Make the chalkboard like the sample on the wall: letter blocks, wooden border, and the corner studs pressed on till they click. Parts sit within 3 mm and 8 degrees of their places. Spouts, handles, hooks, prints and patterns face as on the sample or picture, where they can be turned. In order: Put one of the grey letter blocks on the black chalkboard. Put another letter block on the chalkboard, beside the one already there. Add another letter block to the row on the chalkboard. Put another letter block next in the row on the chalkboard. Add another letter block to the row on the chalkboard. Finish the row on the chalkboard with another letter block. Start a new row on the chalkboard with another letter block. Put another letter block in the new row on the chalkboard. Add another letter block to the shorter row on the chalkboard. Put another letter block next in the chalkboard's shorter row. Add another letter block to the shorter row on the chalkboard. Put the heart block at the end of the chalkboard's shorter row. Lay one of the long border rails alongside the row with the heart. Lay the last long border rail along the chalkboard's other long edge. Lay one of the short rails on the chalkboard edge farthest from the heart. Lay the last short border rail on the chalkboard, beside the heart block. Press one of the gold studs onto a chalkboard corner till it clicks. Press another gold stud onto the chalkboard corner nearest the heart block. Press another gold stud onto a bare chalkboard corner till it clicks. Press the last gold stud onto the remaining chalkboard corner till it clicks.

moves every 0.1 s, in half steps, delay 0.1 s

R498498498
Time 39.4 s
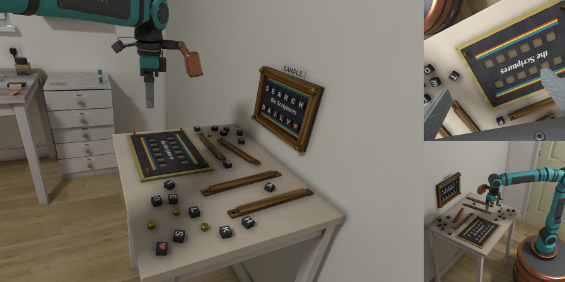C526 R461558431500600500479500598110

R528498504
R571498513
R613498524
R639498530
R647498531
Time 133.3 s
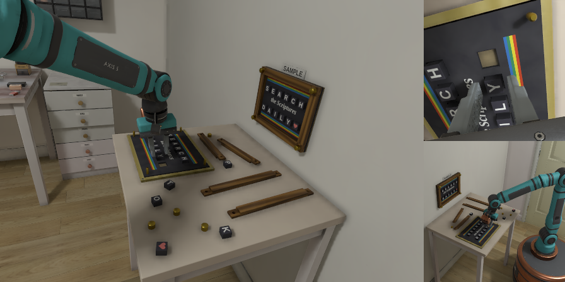C526 R469602431506599511408510461032

R526490355495516502500
R527494350495516502500
R529496347495516502500
R527498347495514503500
R527498345495514503500
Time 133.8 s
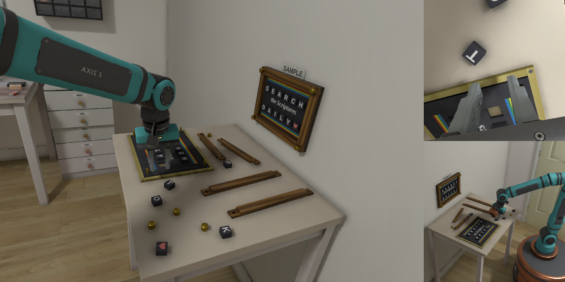C526 R474600405505600508405507471032

R528498346495514503500
R529498346493514502500
R528498346493516502500
R529500347493516503500
R527500348493516503500
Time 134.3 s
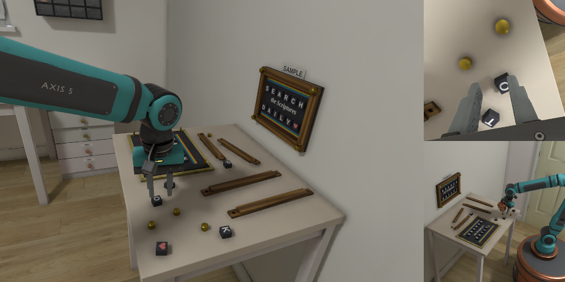C526 R479600375503600505402504480032

R526506360493514503500
R522512376493514505500
R517524409493512503500
R512532439494510503500
R505528468496506502500
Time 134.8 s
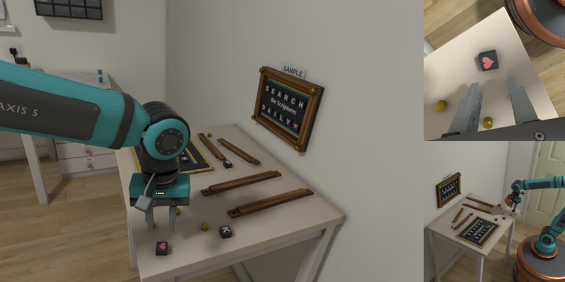C526 R484602349500600502401501490032

hold
hold
hold
hold
R498498500
hold
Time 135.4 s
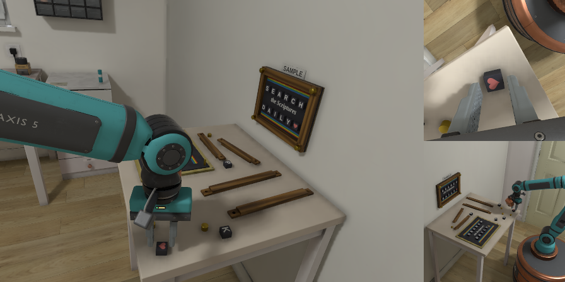C526 R485605346500600500400500492032

hold
R498500502
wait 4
R498510500
R498522500500498500500
R498526498
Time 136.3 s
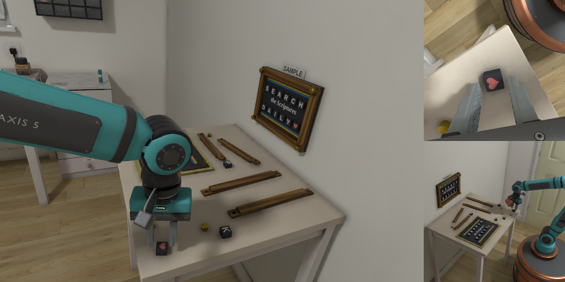C526 R485606346500600500400500492032

R498518498
R498508498500498498500
hold
hold
R500498500500500500468
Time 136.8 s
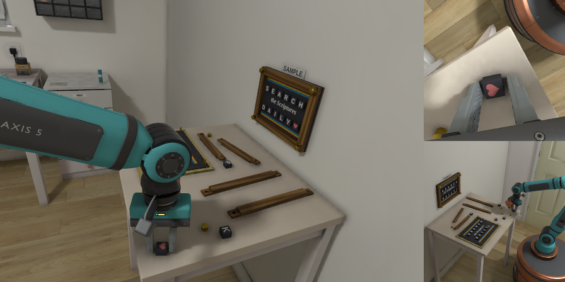C526 R485609346500600500400500491032

hold
hold
R498498500
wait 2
R498474502
R497452508
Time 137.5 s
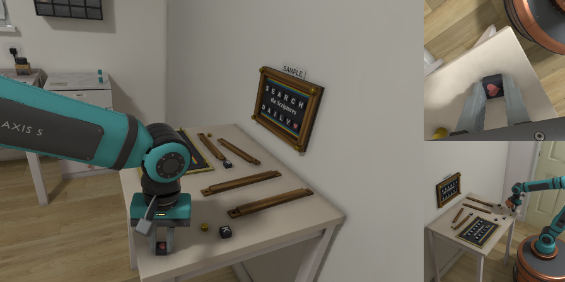C526 R485609346500600500400500491022

R493436531500496500500
R488438561500492500500
R483456595500488500500
R479472618500486500500
R478486632500486500500
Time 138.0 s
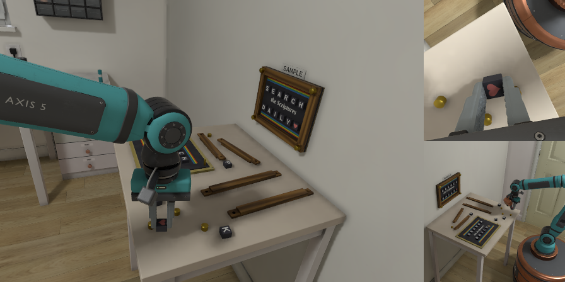C526 R483600355500600500401500487022

R476494638502486500500
R475496640502486500500
R475498640502486500500
R474498640502486500500
R476500638502486500500
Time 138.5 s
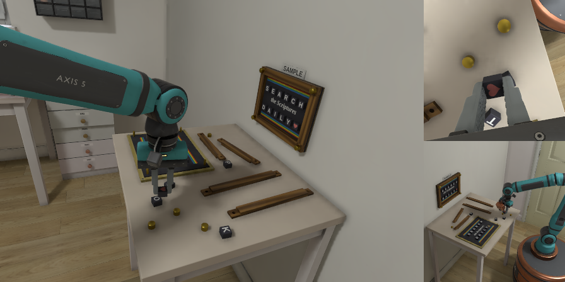C526 R479598382501600499403500478022

R475500638502486500500
R474500638502486501500
R476500639502486501500
R476500637502486501500
R478502627502486501500
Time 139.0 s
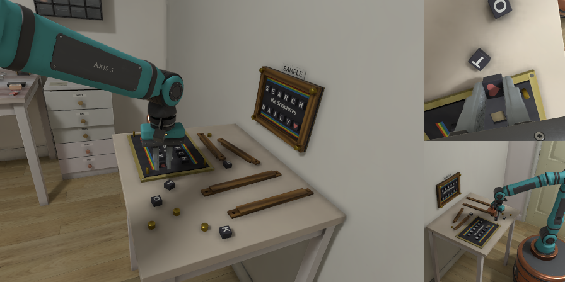C526 R475598408501600500405500469022

R481508612502488501500
R485520582500488500500
R491530552500490500500
R494528526
hold
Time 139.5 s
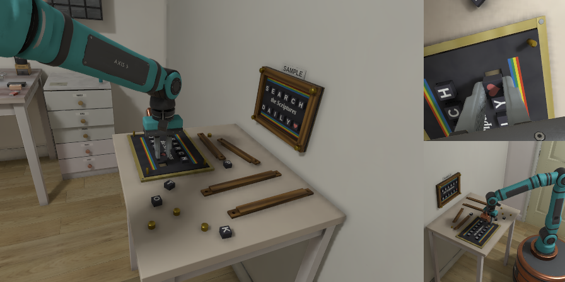C526 R472602427500600499408500461022

hold
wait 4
R500498496
hold
hold
R499496497
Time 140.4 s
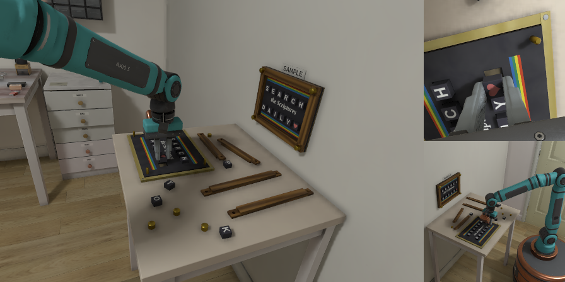C526 R472603427500600500408500460022

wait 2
R499508497
R499522497502500501500
R499534497
R499536497
R499526497
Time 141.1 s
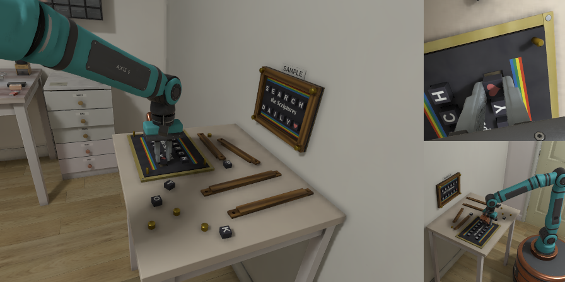C526 R472606427500600500408500460022

hold
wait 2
R499502497
R499496497500500500514
hold
hold
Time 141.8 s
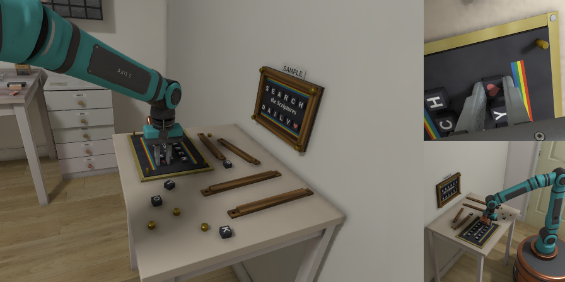C526 R472608427500600500408500460025

hold
R498490499
R501474498
R505456498500502500500
R524452489500516500500
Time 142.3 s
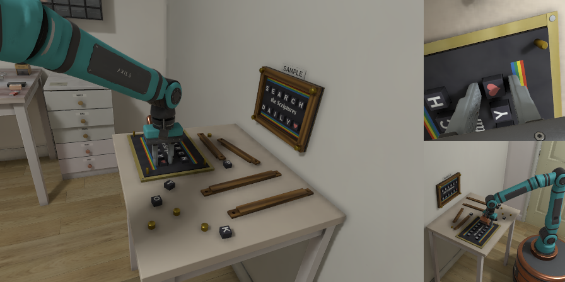C526 R472608427500600500408500460036

R547458477500530500500
R572472467500544500500
R590480458500550500500
R599488454500554500500
R603492453500554498500
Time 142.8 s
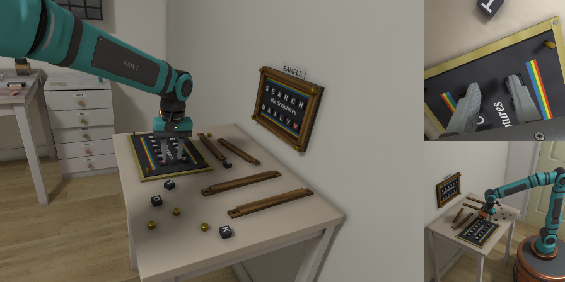C526 R481600423499600500402500478036

R604492455500554498500
R606490453500552498500
R606488454500552498500
R605486454498552498500
R605484455498552498500
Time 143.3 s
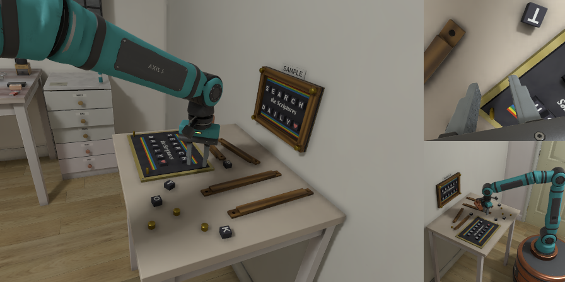C526 R501599415500600501401499514036

R604484453500554500500
R605486453500554500500
R604486453500554500500
R604486454499552498500
R605484454499552498500
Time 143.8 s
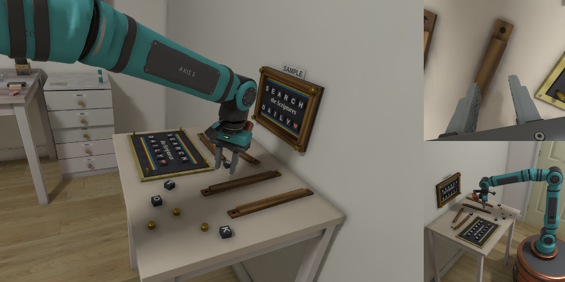C526 R522597406499600500412499548036

R604486454499552498500
R604484452499552498500
R605486453499552498500
R602486455499552499500
R586488461500546500500
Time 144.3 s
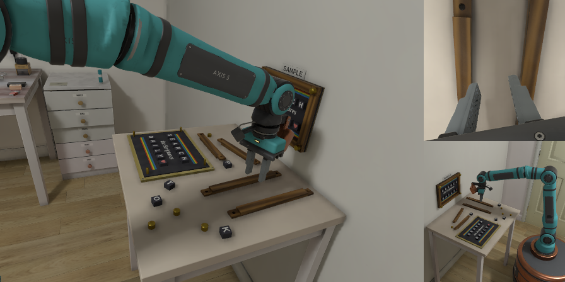C526 R543594398500600500435500576036

R566490469500540500500
R539492480501526498500
R519494490
hold
R502496496
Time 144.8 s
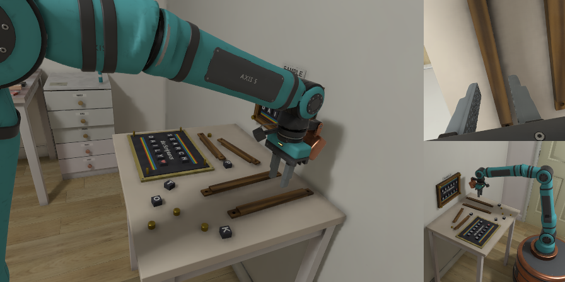C526 R555593392499600500455499589036

hold
hold
R499528497
R501558498
R501586498
R500592500
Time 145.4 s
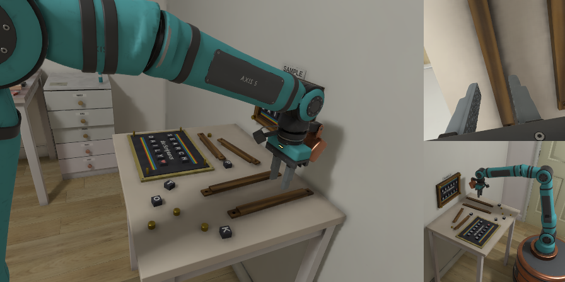C526 R556596392500600500456500590036

R498574499
R496552498
R499526497
hold
hold
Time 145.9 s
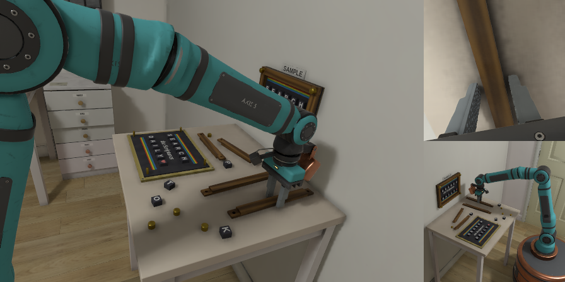C526 R556610392500600500455500590036

R498498499500500500464
hold
hold
hold
hold
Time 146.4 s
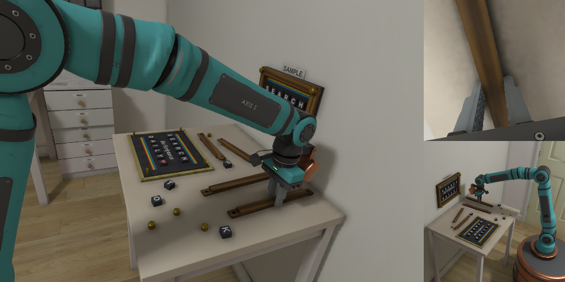C526 R556611392500600500456500590024

hold
R498472499
R493450501500496500500
R466432514500484500500
R433432527500468500500
R397450546500456500500
R375466557500450500500
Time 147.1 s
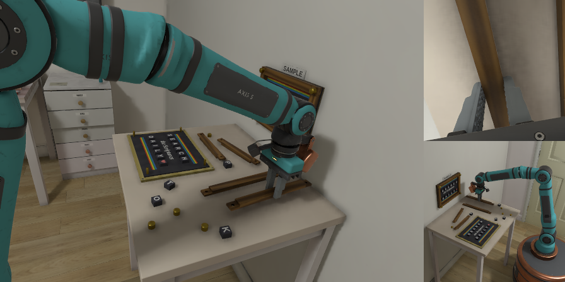C526 R552603394500600500450500587024

R362482562500448500500
R357490564500446500500
R355496564501446501500
R356498564501446501500
R356498565501448502500
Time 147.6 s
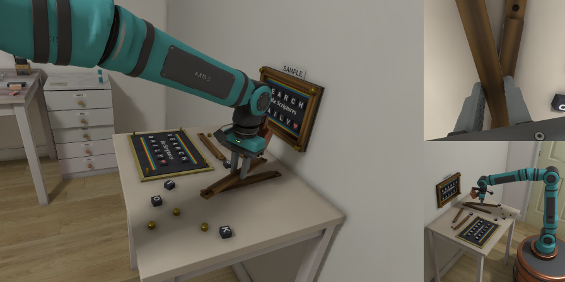C526 R527599406501600499423501564024

R355498565501448502500
R355498566501448502500
R354498566501446502500
R356498565501446502500
R356498566501446502500
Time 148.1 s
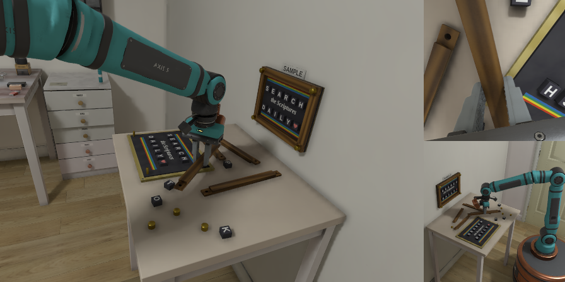C526 R499599419501600500406501533024

R354496567501448502500
R354498567500448502500
R355498566500448502500
R357498564500446502500
R367500560500446502500
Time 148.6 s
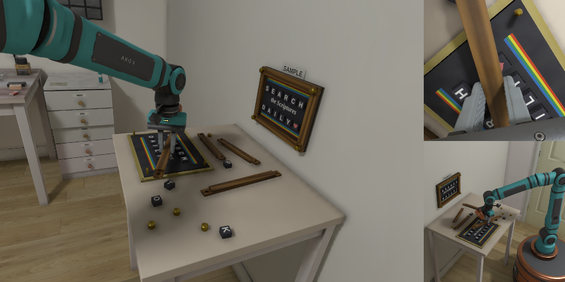C526 R472599432501600499400501498024

R383502552502448502500
R413506538502454502500
R443510525501462502500
R471508514500474500500
R487504506500486500500
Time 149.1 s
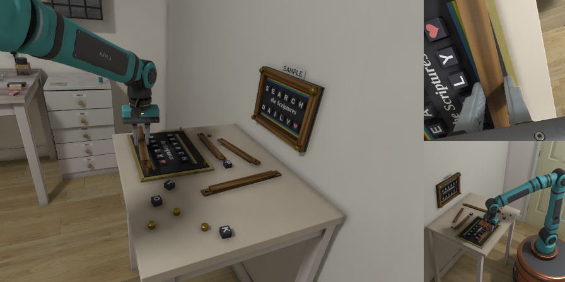C526 R451600441500600500406500465024

R496500500
hold
hold
R498506499
R498516499
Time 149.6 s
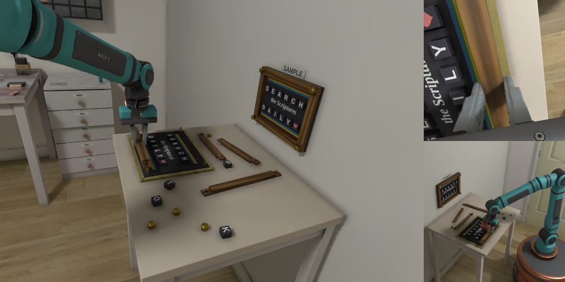C526 R449601442500600500408500460024

R498526499
R499530497
R499530497
R499530497
R497520497
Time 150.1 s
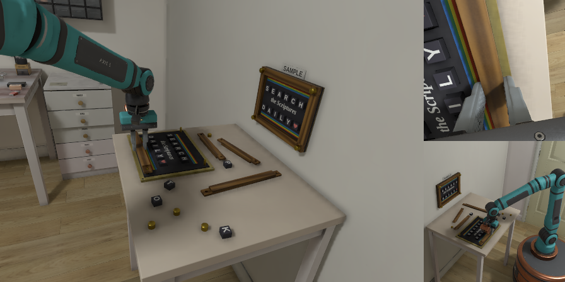C526 R449606442500600500408500460024

hold
hold
hold
R499498497
R499496497500500500512
hold
